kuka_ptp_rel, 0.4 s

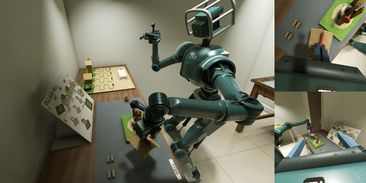R joints 47 33 12 129 -79 82 -10, 367 -161 1248, 38 92 -7, 91 -36 20, 110. L joints 76 79 -67 82 -78 86 -52, 466 480 966, 20 -28 -94, -82 -57 0, 5. Torso joints 353. Base. Camera 507 906 1409, -4 -88 -48, -100 6 -2

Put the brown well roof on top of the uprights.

L: PTP_REL {A1 7.72, A2 -7.19, A3 3.68, A4 1.14, A5 0.41, A6 11.98, A7 1.20}
L: GRIP(0.0)
